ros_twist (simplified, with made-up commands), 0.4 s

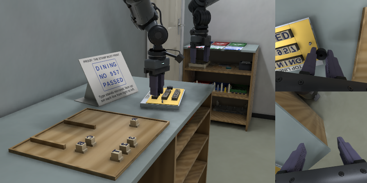R 250 -309 113, 0 0 -100, -59 -81 0, 74. L 287 186 74, 0 0 -100, 26 97 0, 25. Base. Camera -101 1183 382, 41 -87 -28, -91 -42 -1

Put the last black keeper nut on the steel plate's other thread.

right_twist: {linear: {x: 0.000, y: 0.000, z: 0.000}, angular: {x: 0.00, y: 0.00, z: 0.00}}
right_gripper: {position: 0.074}
left_twist: {linear: {x: -0.023, y: -0.068, z: 0.000}, angular: {x: 0.00, y: 0.00, z: 0.52}}
left_gripper: {position: 0.015}
cmd_vel: {linear: {x: 0.000, y: 0.000}, angular: {z: 0.000}}
